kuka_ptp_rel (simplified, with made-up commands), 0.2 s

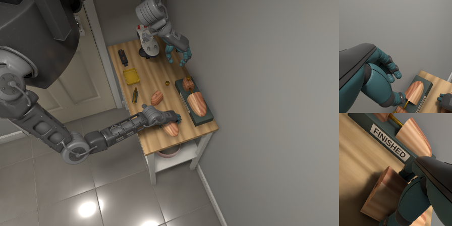R joints 21 12 -55 77 19 -44 8, 477 39 29, 0 0 -100, 74 67 0, 79, tips 16 0 124, 20 95 125, 4 94 125, -13 91 121. L joints 81 43 -75 125 53 -95 78, 483 103 447, 0 0 -100, -100 -5 0, 28, tips 15 -25 125, 24 -67 125, 6 -68 125, -10 -40 66. Torso joints 630. Base. Camera 558 -513 1108, -7 49 -87, 98 21 4

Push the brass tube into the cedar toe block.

R: PTP_REL {A1 1.02, A2 -3.82, A3 2.05, A4 -4.81, A5 -4.04, A6 -0.05, A7 4.28}
R: GRIP(64.8)
L: PTP_REL {A1 -4.47, A2 2.97, A3 -2.82, A4 5.46, A5 -5.61, A6 0.70, A7 4.22}
L: GRIP(22.3)
L: SET_thumb({thumb_x 0.0, thumb_y -2.1, thumb_z -0.4})
L: SET_index({index_x 0.0, index_y 1.1, index_z -0.5})
